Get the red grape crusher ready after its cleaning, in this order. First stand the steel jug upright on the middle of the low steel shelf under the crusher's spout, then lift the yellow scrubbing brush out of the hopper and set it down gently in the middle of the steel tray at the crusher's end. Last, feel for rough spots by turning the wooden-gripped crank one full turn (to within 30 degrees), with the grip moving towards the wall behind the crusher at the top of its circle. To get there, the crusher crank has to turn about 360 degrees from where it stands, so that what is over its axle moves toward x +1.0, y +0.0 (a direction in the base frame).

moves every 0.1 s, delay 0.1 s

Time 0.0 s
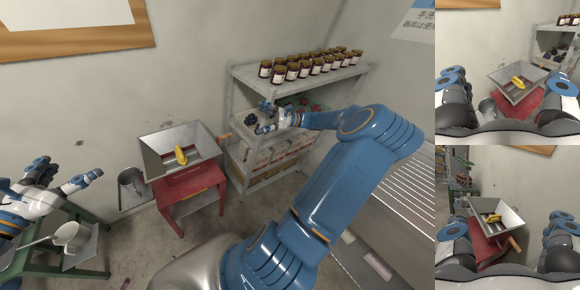C546 R546595386402507519516469594115t500428616i515570617m485570617e580552312 L403580307517507598598502482114t500572616i515429617m485429617e429524208

hold
Lt500501499i500499499m500499499
Lt500507496i500493496m500493496
Lt500514490i500485491m500485491
Lt500517486i500482487m500482487
Lt500514488i500485488m500485488
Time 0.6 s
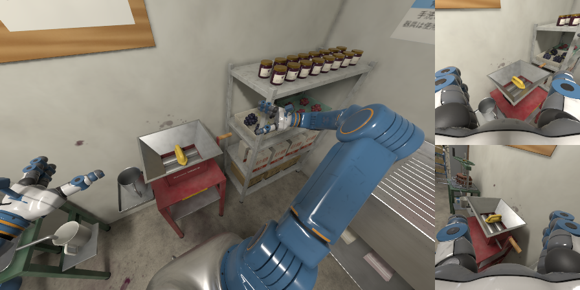C546 R546595386402507519516469594115t500428616i515570617m485570617e580552312 L403580307517507598598502482114t500580610i515420612m485420612e429524208

hold
hold
hold
hold
L499500500
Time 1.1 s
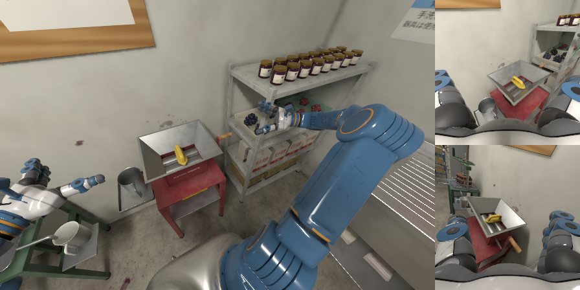C546 R546595386402507519516469594115t500428616i515570617m485570617e580552312 L403580307517507598598502482114t500591601i515411605m485411605e429524208

L495501502
L488504506499499499500
L480508510497499498500
L473512514496499498500
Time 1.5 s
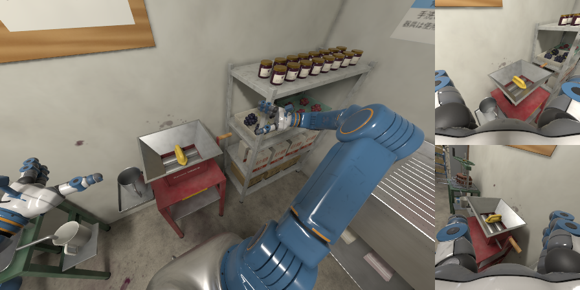C546 R546595386402507519516469594115t500428616i515570617m485570617e580552312 L399581309517508598599501483114t500591600i515411605m485411605e427524211

L468516517496498499500
L463520520495498498500
L460525522493498498500e474512537
L459531524492498499500e474515542
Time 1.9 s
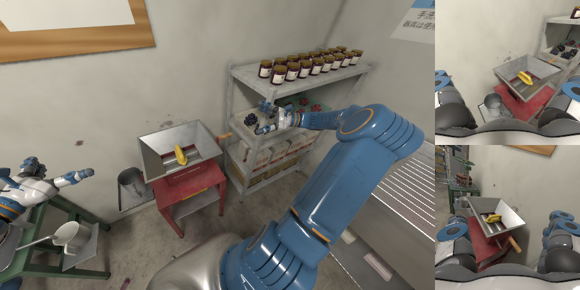C546 R546595386402507519516469594115t500428616i515570617m485570617e580552312 L384589317515515598599497485114t500591600i515411605m485411605e417527222

L460536526492499501500e475519545
L462540526491500501500e476523546
L466542525490500502500e480526545
L470542524490501503500e484528544
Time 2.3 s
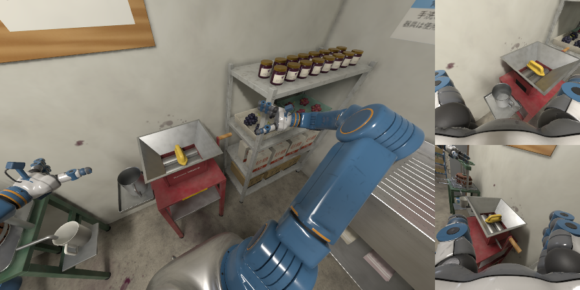C546 R546595386402507519516469594115t500428616i515570617m485570617e580552312 L369603326515526595599496486114t500591600i515411605m485411605e406535241

L476541524490502503500e487529542
L481540523490502503500e491529538
L486537520491502503500e494528534
L490532518493503503500e496526529
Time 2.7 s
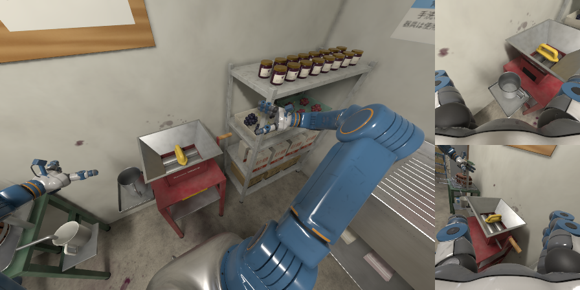C546 R546595386402507519516469594115t500428616i515570617m485570617e580552312 L357623338517542589598497482114t500591600i515411604m485411604e400548259

L493527515494503503500e498522523
L496521511495502503500e500517518
L499514507497501502500
L500506504498501501500
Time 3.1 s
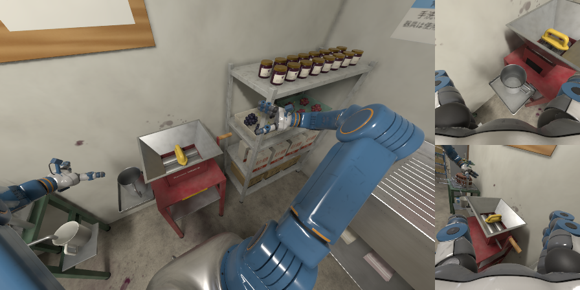C546 R546595386402507519516469594115t500428616i515570617m485570617e581552312 L355634344519550584598500478114t500591600i515411604m485411604e399558270

L500502501
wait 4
L500499499
hold
hold
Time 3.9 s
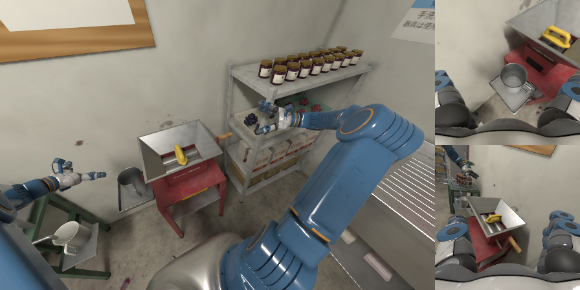C546 R546595386402507519516469594115t500428616i515570617m485570617e580552312 L355635344519552584598500478114t500591600i515411604m485411604e399560271

hold
R500501499 L500501500
R500505499e500505500 L500505500e501505500
R500510500e500511500 L500510499e501510500
R500515500e500516500 L501515499e501515500
R500519500e500519500 L501518500e500518500
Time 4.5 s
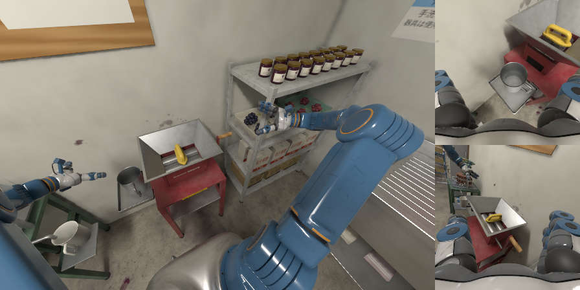C546 R546596386402507519516469594115t500428616i515570617m485570617e580552312 L354635344519552584598500478114t500591600i515411604m485411604e398560272

R501523500e501522501 L500523500e499522500
R501525500e501523501 L500525500e499523501
R500523499e500521500 L500523500e500522501
R500520499e500520500 L500520499e500520500
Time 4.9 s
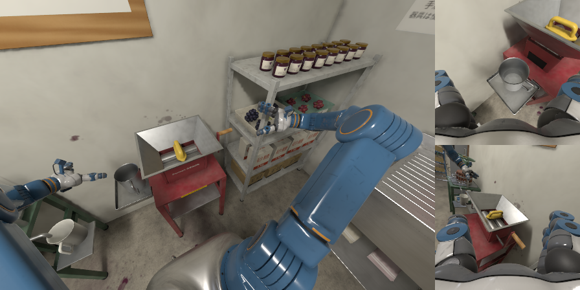C546 R546597386402507519516469594115t500428616i515570617m485570617e581553312 L355637344519552584598500478114t500591600i515411604m485411604e398560272

R500519500e500520500 L500519499e500519500
R500518500e500519500 L500518500e500519500
R500519500e500519500 L501519500e500519500
R500519499e500519500 L501519500e500519500
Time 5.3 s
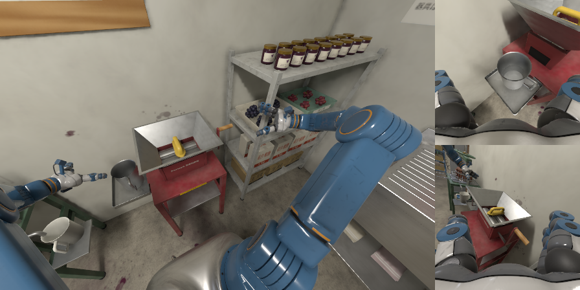C546 R546597386402507519516469594115t500428616i515570617m485570617e581553312 L354637344519552584598500478114t500591600i515411604m485411604e398560272

R500519499e500519500 L500519500e500519500
R500518500e500519500 L500518500e500519500
R500518500e500519500 L500518499e501518500
R500518500e499519500 L500518499e501518500
